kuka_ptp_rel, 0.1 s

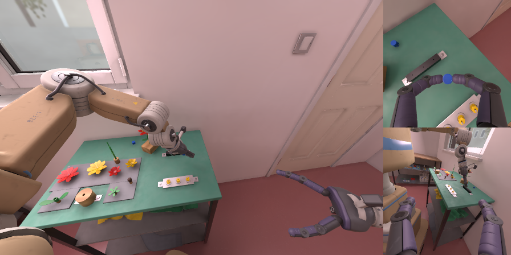R joints 38 49 -25 100 -71 38 115, 357 -154 168, -8 97 -21, 97 12 19, 126, tips 0 -74 146, 0 74 147. L joints 107 32 -116 112 -58 -25 -110, 486 214 66, 51 -6 -86, -11 -99 0, 15, tips 0 17 130, 0 -14 130. Torso joints 407. Base. Camera 112 31 531, 75 29 -60, 36 -93 0

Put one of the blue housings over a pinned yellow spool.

L: PTP_REL {A1 0.14, A2 -0.68, A3 0.27, A4 4.71, A5 -1.49, A6 -1.80, A7 3.27}
L: GRIP(0.0)
